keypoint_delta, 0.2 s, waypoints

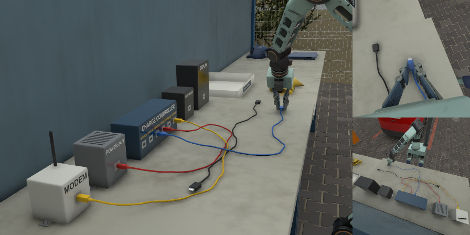R 427 452 1528, 20 87 46, 92 -1 -39, 16. Base. Camera 1345, -1 31 95, 100 4 0

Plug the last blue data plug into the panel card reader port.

R495472497504500497476500513 B500500500
